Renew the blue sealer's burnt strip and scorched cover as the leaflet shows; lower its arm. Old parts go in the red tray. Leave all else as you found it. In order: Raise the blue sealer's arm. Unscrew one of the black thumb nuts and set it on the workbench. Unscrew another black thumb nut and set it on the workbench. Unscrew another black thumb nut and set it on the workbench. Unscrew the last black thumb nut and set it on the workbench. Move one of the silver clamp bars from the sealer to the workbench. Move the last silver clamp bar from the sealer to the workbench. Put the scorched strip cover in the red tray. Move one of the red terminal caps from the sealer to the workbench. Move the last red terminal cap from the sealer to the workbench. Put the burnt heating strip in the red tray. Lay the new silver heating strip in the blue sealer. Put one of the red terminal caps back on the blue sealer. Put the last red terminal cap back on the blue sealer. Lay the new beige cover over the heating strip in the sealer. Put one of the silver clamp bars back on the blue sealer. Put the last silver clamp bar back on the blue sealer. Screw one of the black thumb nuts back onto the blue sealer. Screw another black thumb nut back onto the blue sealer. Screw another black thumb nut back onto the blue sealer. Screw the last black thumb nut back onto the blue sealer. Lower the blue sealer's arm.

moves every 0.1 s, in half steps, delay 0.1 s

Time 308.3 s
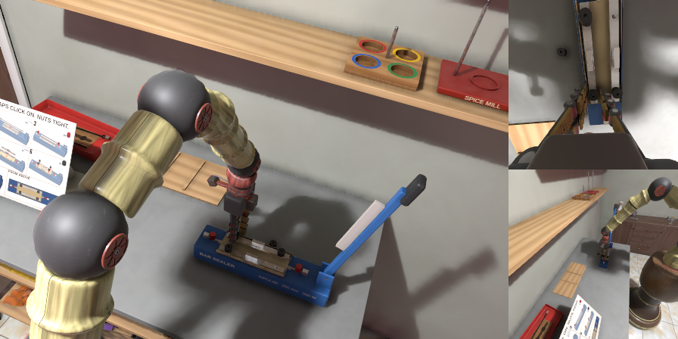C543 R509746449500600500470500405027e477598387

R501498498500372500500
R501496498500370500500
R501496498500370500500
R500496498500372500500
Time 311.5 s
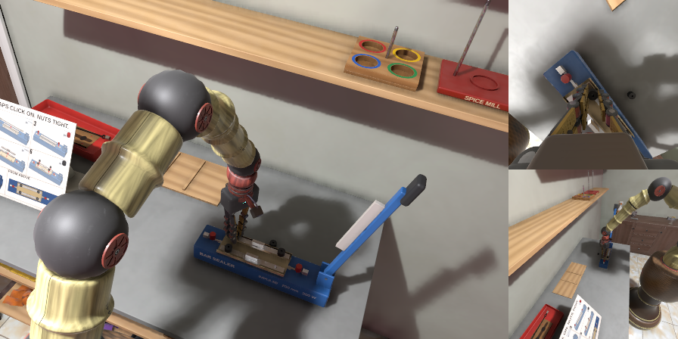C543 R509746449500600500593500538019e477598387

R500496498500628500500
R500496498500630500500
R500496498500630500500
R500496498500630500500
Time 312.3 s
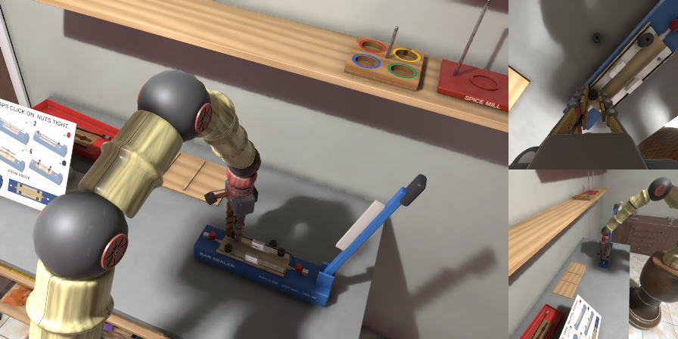C543 R509746449500600500529500404019e477598387

R501496498500630500500
R501496498500628500500
R501496498498628500500
R501496498498626500510
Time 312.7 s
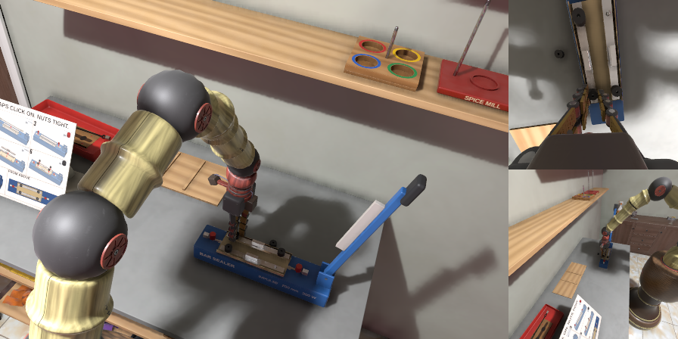C543 R509746449500600501435501424019e477598387

R501496498500618500508
R501496498500600500500
R503496497500562500500
R501496498500526500500
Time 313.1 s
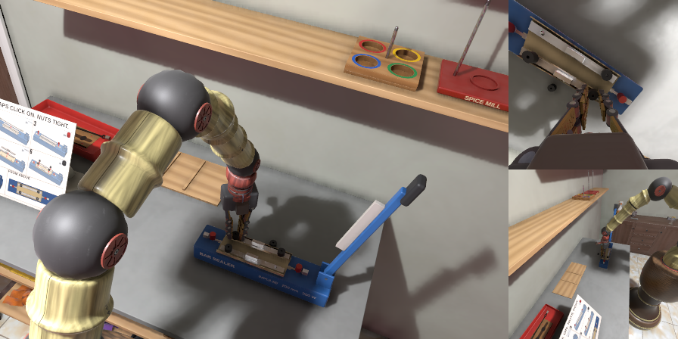C543 R509746449500600500401500490024e477598387

hold
hold
hold
hold
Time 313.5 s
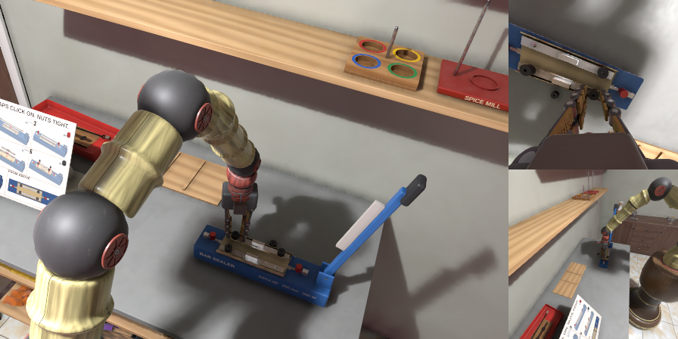C543 R509746450500600500400500495027e477598387

hold
R501498496500450500500
R501498496500400500500
R500498498500372500500
R500496498500372500500
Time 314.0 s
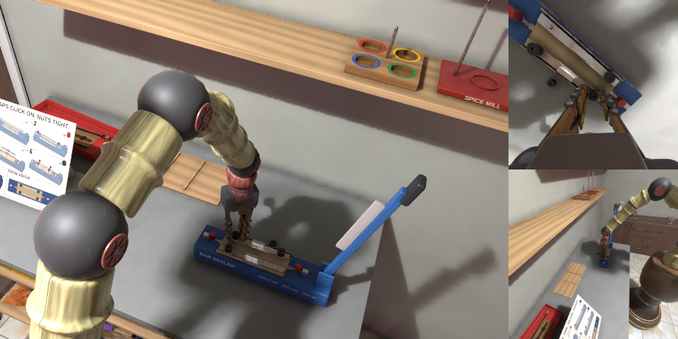C543 R509746449500600500411500454027e477598387

R500496498500372500500
R501496498500372500500
R501496498500372500500
R501496498500370500500
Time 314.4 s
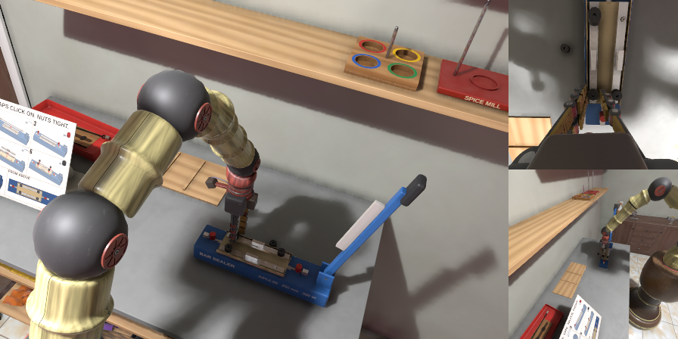C543 R509746449500600500480500402027e477598387

R501496498500370500500
R500498498500372500500
R500498498500372500500
R500498498500372500500
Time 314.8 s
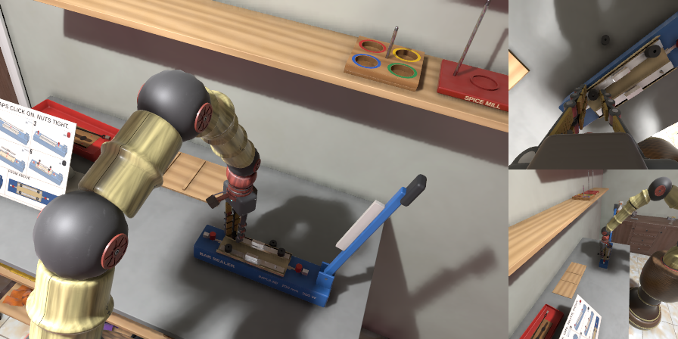C543 R509746450500600500572500430027e477598387

R501496498500370500500
R501496496500370500500
R501496496500372500500
R501496498500372500500
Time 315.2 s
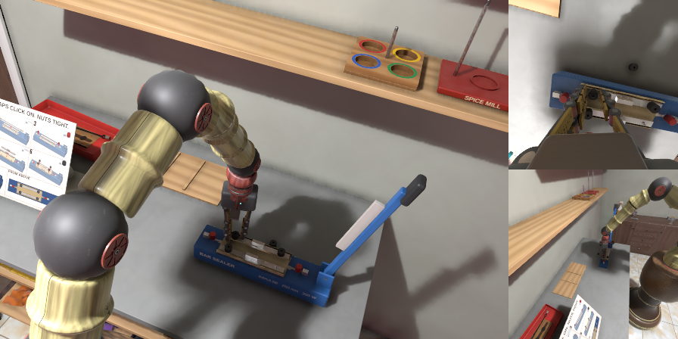C543 R509746449500600500600500501027e477598387

R500496498500372500500
R500498498500370500500
R500498498500370500500
R501498498500372500500
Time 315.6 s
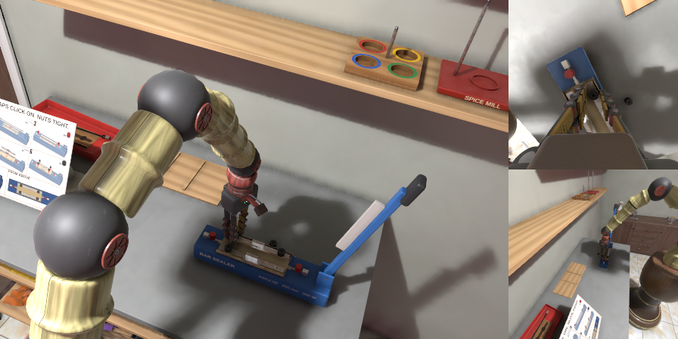C543 R509746449500600500562500579027e477598387

R501496498500372500500
R500496498500374500482
R500496498502382500500
R500496498502400500500
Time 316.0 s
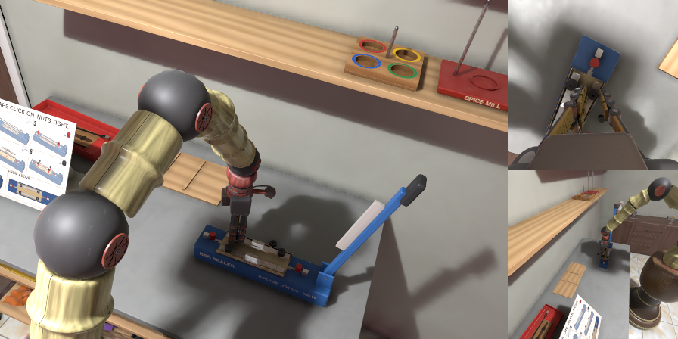C543 R509746450500600500470500595026e477598387

R501496496500438500500
hold
hold
hold
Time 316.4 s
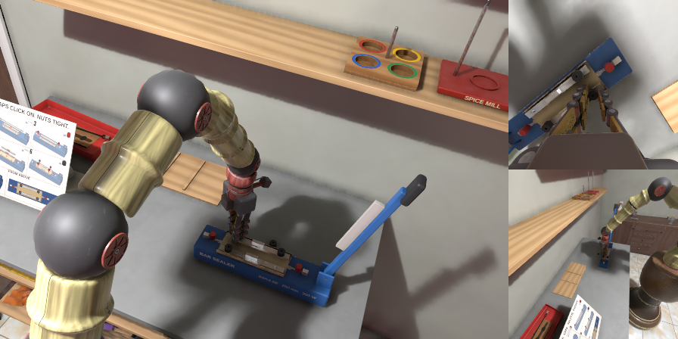C543 R509746450500600500445500583020e477598387

hold
hold
R501496496500550500500
R501496496500600500500
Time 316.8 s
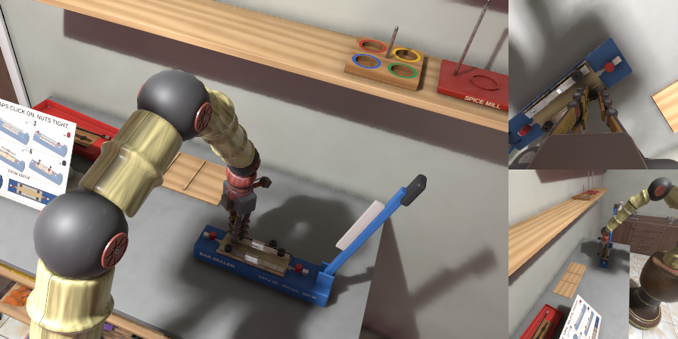C543 R509746450500600500453500588019e477598387

R501496496500628500500
R501496496500630500500
R501496496500632500500
R501496496500632500500
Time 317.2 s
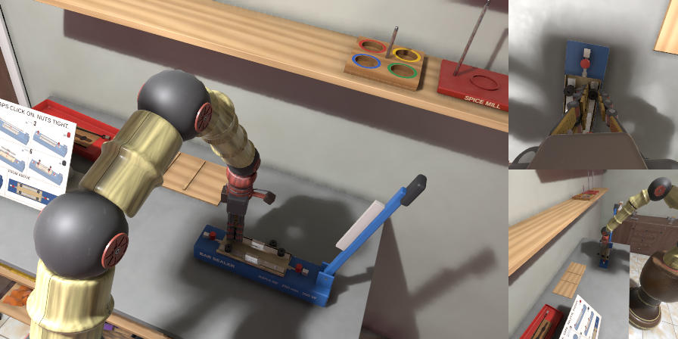C543 R509746450500600500528500596019e477598387

R499496496500630500500
R499496496500630500500
R499496496500630500500
R499496496500630500500
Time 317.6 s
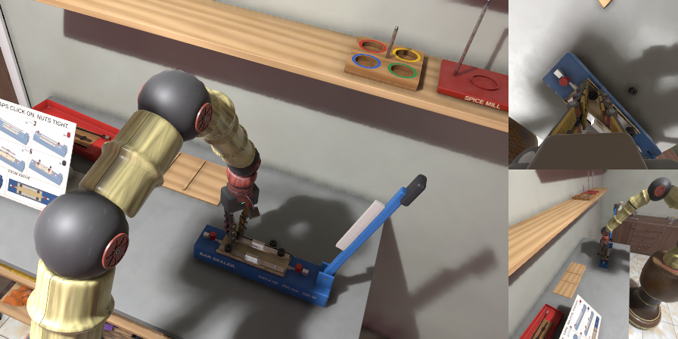C543 R509746449500600500593500538019e477598387

R500496498500628500500
R500496498500628500500
R500496498500628500500
R500496498500630500500
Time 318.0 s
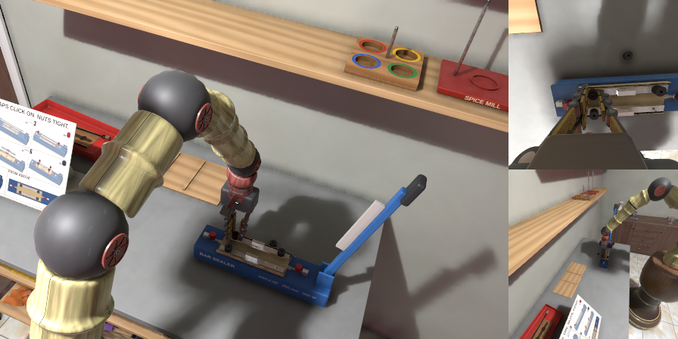C543 R509746449500600500588500452019e477598387

R500496498500630500500
R501496498500630500500
R501496498500628500500
R501496498500628500500
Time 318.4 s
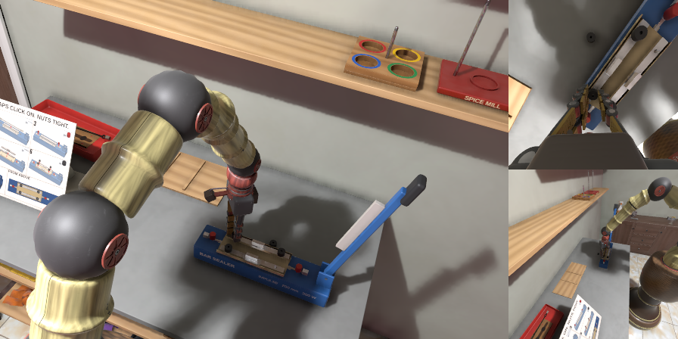C543 R509746449500600500517500402019e477598387

R501496498500628500500
R501496498500630500500
R501496498500630500500
R501496498500630498500
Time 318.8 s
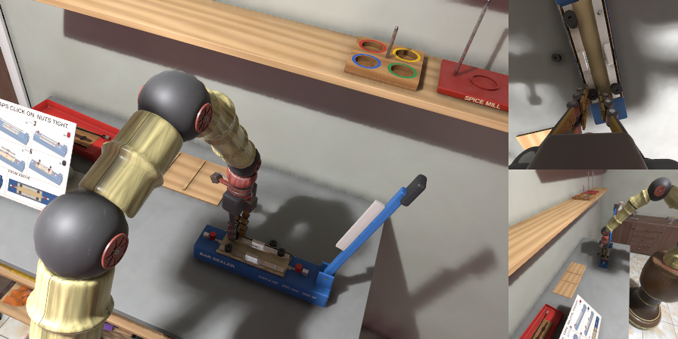C543 R509746449499600500435500424020e477598387

R501496496500620498500
R501496496500602500500
R501492496500564500500
R501490498500528500500
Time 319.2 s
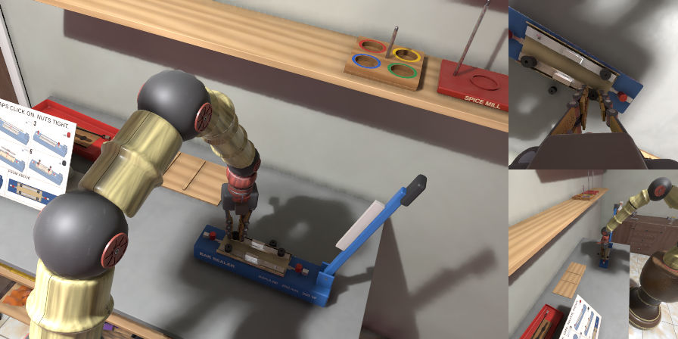C543 R509746449500600500400500492019e477598387

R501488498
hold
hold
R501488498502500500511
hold
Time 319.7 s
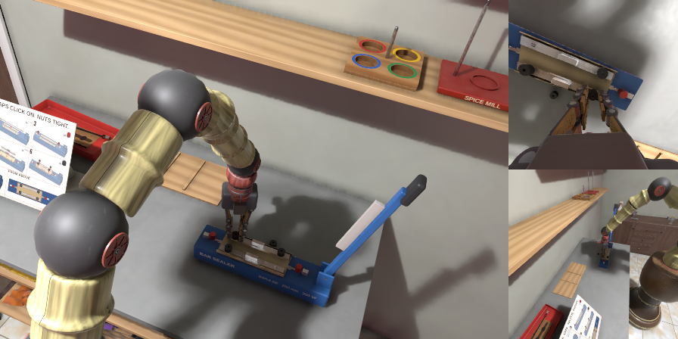C543 R509746449500600500400500494019e477598387

hold
hold
hold
hold
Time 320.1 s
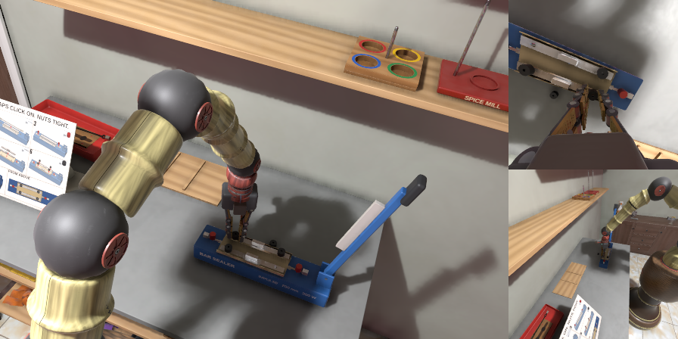C543 R509745449500600501400500494023e477597386

R501500498
hold
hold
hold
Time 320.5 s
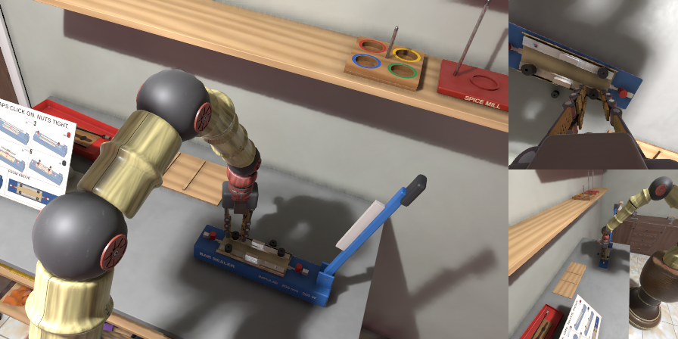C543 R509745449500600501400500494030e477598386

hold
R500480498
R501466498500498500503
R508462500500484500500
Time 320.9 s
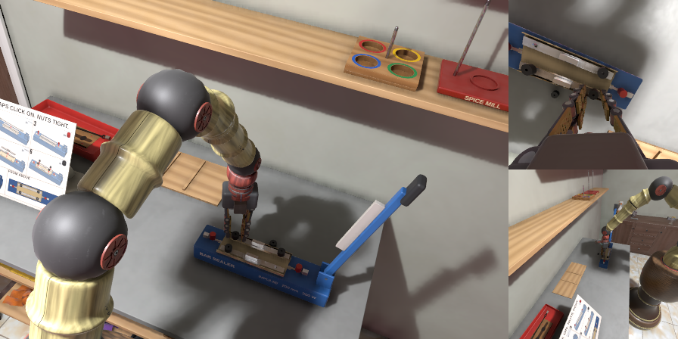C543 R509743450500600501400500494030e476596385

R516474500498462500500
R531486509500428500500
R542494512500400500500
R550498512500384500500
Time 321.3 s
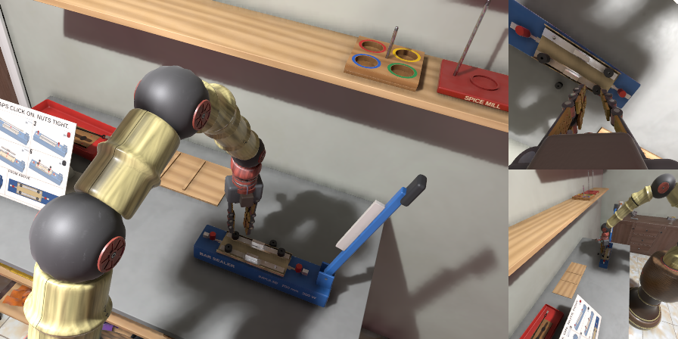C543 R512739450500600500405500469033e477595385

R552496512500380500500
R550496511500378500500
R550498511502378500500
R550498512502378500500
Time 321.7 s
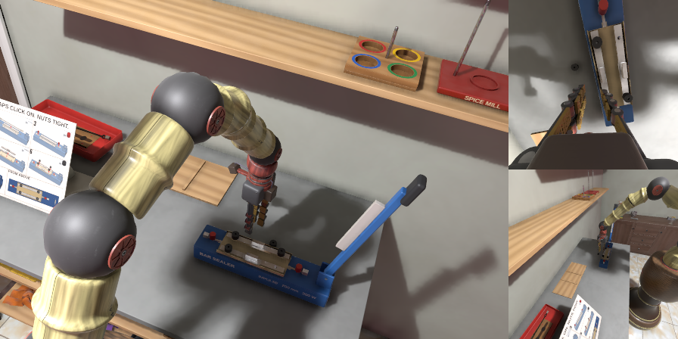C543 R523739454500600500467500406033e484599387

R551498514502378500500
R550502512500378500500
R548514511500382498500
R542540510501400498500
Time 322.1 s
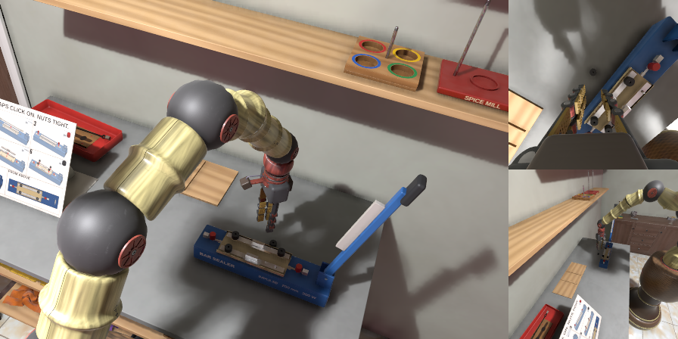C543 R532739456499600500539500408033e488603388

R531566507502424500500
R515568503500456500500
R504550501
R500522498
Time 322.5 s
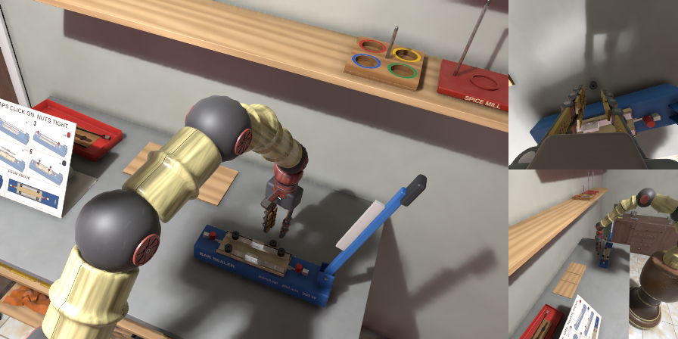C543 R539751458499600500582501442033e494612393

hold
R497496497502500500500
hold
R500498500
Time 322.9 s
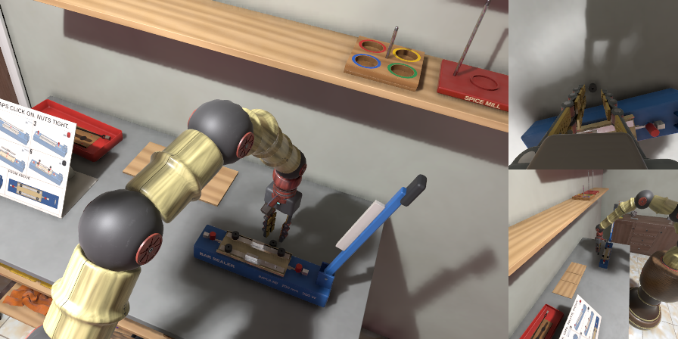C543 R539754458500600500582500443033e494614393

hold
hold
hold
hold
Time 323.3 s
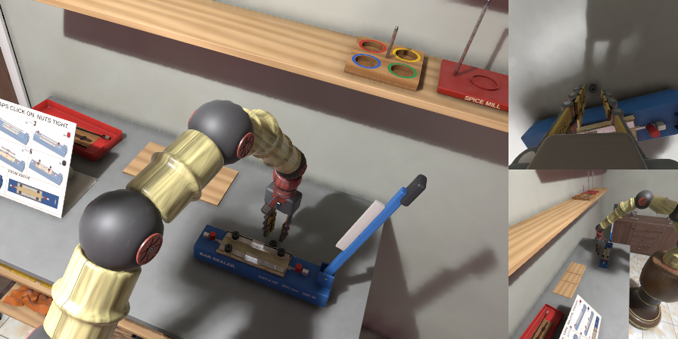C543 R539754458500600500582501443033e495614394

hold
R498496499
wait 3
R498508499
R498520499
R498536499
R500540498500500498476
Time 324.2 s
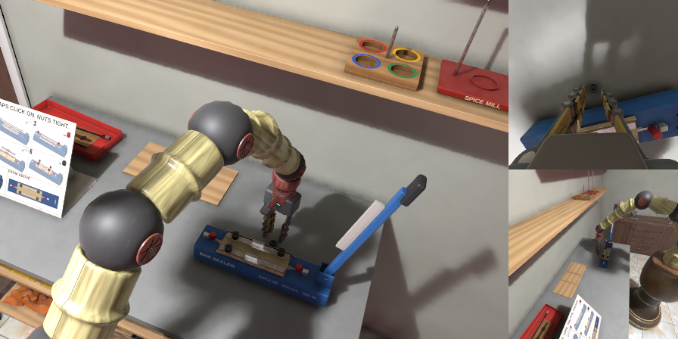C543 R539757458500600500582500443033e495617395

R500538498
R500526498
R500512498
hold
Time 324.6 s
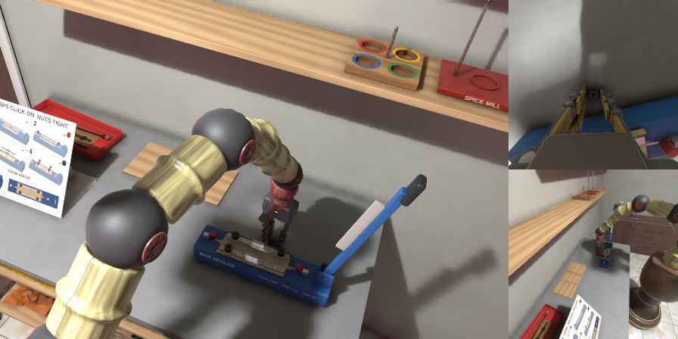C543 R539764458500600500582500443024e496621397

hold
hold
hold
R498482499
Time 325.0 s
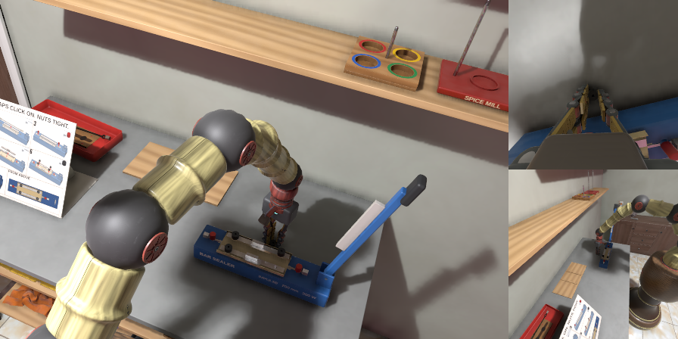C543 R539764458500600500582500443019e496621397

R498464499
R500436498
R499416496500496502500
R500400490500480502500
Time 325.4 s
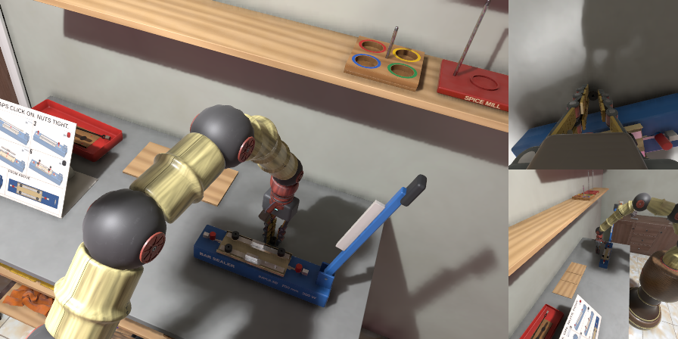C543 R539759458501600500582500443019e495617395

R499398480498458500500
R500422465498426500500
R499454453498402500500
R497482445500388500500
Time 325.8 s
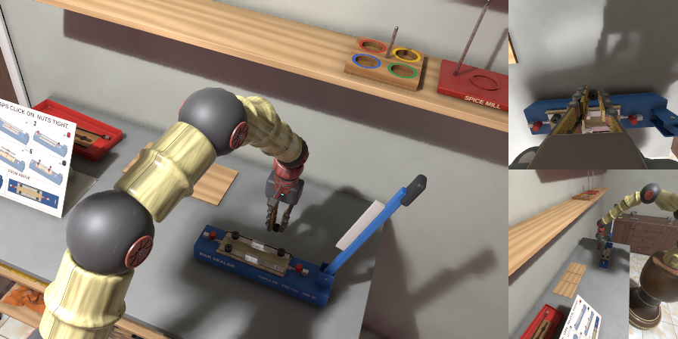C543 R539740455500600500595500468019e491604388

R499492445500384500500
R497496445500384500500
R497498445498384500500
R497496445500386500500
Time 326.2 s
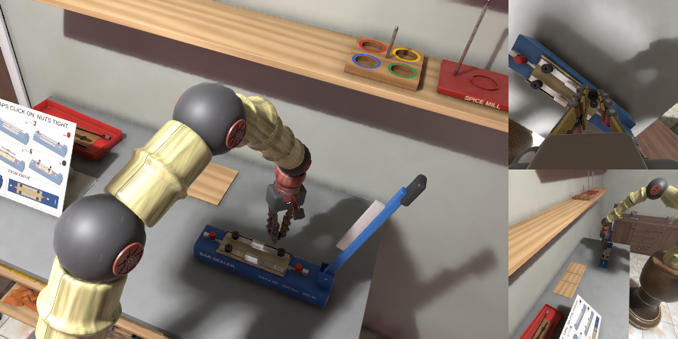C543 R538738444500600501590500544019e491599381

R497498445500384500500
R497496447500384500500
R497498447500386498500
R496500451500396498500
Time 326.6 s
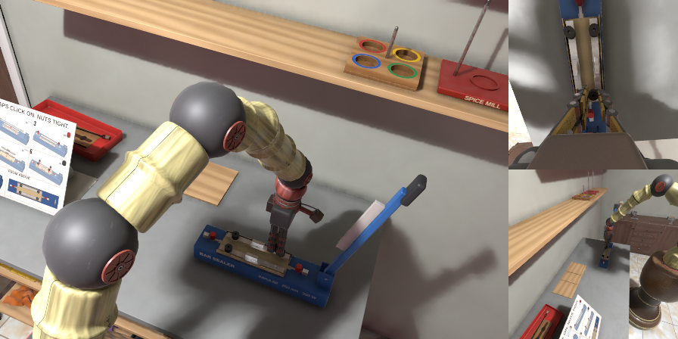C543 R538739434500600501531500595019e490595376

R496508458500410500500
R498514474498444500500
R499520488498474500500
R497514497
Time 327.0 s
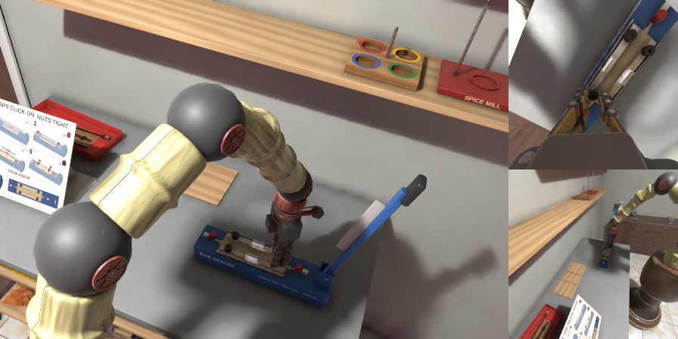C543 R537740426500600500471500596019e491594373

hold
hold
hold
R500498498
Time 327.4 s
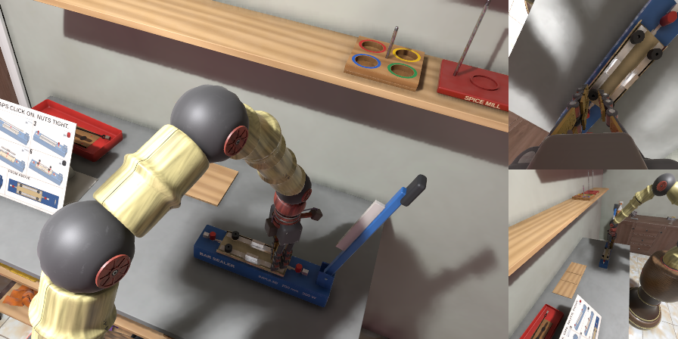C543 R537742425500600500468500595019e491595373

hold
hold
hold
hold
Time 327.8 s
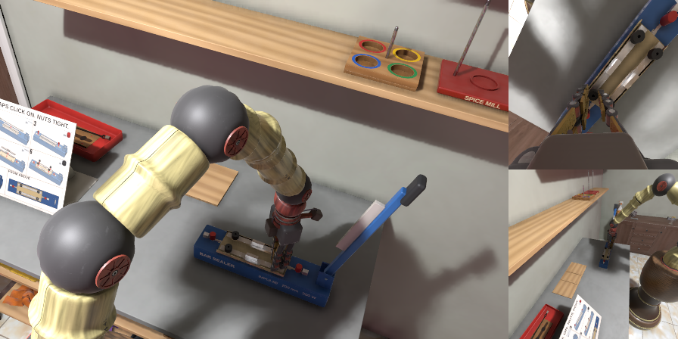C543 R538743425500600500468500595019e491595373

R498498499
R498502499
R498506499
R500510498
R500510498
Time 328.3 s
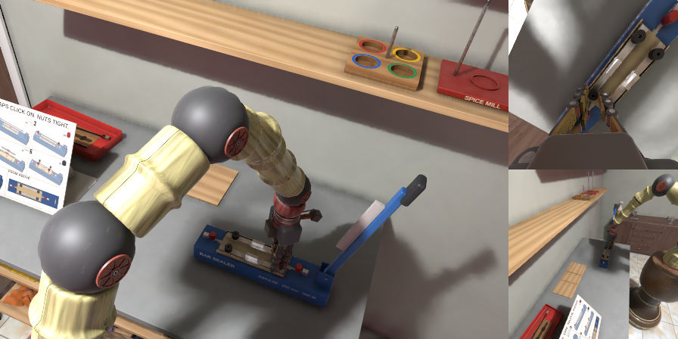C543 R537744425500600500468500595019e492596374

R500512498
hold
hold
hold
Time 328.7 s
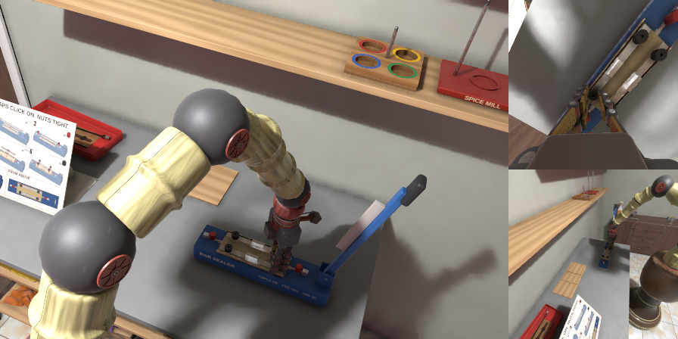C543 R537745425499600499468501595019e492597375

R502500500501550498500
R502500500501598498500
R502500500501626498500
R502500500502630500500
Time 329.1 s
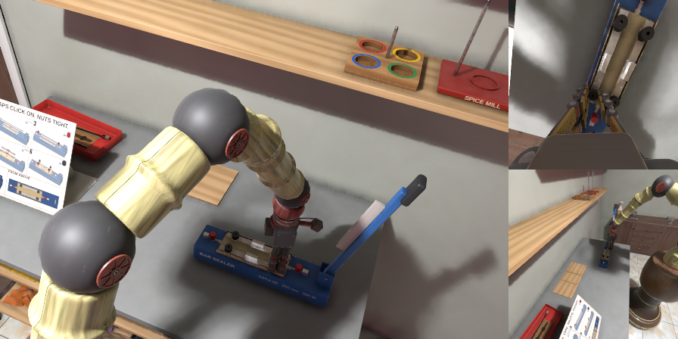C543 R537745425500600500520500598019e492597374

R502500500500632500500
R502500500500630500500
R501500498500630498500
R501500498500630498500
